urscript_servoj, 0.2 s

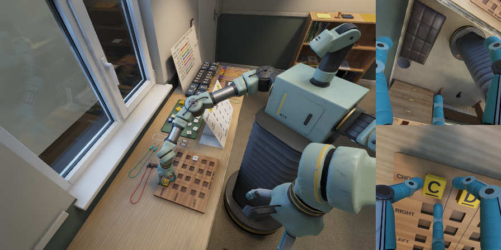R joints 75 28 -108 51 -110 66 -8, 644 -299 862, 15 -5 -99, -94 -31 -13, 52, tips 0 -35 147, 29 16 147, -29 16 146. L joints 126 25 -107 63 -109 131 -101, 560 210 1352, 0 0 -100, 0 -100 0, 142, tips 0 82 147, 71 -41 147, -71 -41 147. Torso joints 492. Base. Camera 776 196 1820, -37 -58 -73, -81 59 -6
servoj([1.3151, 0.4875, -1.8782, 0.8942, -1.9207, 1.1435, -0.1373]) # right
rq_move(162) # right
set_thumb([0.000, -0.035, 0.147]) # right
set_index([0.029, 0.016, 0.147]) # right
set_middle([-0.029, 0.016, 0.146]) # right
servoj([2.1959, 0.4437, -1.8663, 1.1050, -1.8951, 2.2804, -1.7593]) # left
rq_move(0) # left
set_thumb([0.000, 0.082, 0.147]) # left
set_index([0.071, -0.041, 0.147]) # left
set_middle([-0.071, -0.041, 0.147]) # left
set_torso([0.492])
set_base([0.000, 0.000, 0.0000])

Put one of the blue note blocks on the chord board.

servoj([1.3750, 0.6439, -1.9180, 1.1385, -1.9681, 1.1493, -0.1346]) # right
rq_move(161) # right
set_thumb([0.000, -0.034, 0.147]) # right
set_index([0.030, 0.016, 0.147]) # right
set_middle([-0.029, 0.017, 0.147]) # right
servoj([2.1968, 0.4442, -1.8653, 1.1080, -1.8951, 2.2804, -1.7567]) # left
set_base([0.000, 0.000, 0.0005])
